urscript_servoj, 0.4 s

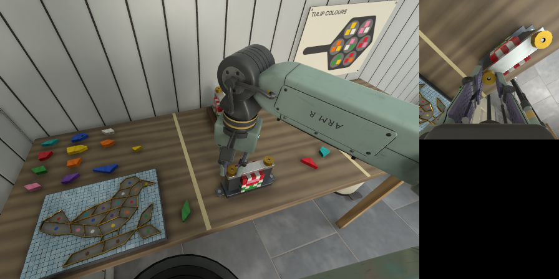R joints 105 109 -65 132 -59 94 -108, 487 -164 105, 0 0 -100, -63 -78 0, 24. Torso joints 615. Base. Camera 233 -25 487, 67 -21 -71, -30 -95 0
servoj([1.8308, 1.9003, -1.1329, 2.3101, -1.0348, 1.6471, -1.8891])
rq_move(205)
set_torso([0.615])
set_base([0.000, 0.000, 0.0000])

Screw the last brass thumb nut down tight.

servoj([1.8502, 1.9406, -1.1418, 2.3087, -1.0152, 1.6133, -1.0367])
rq_move(255)
set_torso([0.614])
set_base([0.000, 0.000, -0.0002])
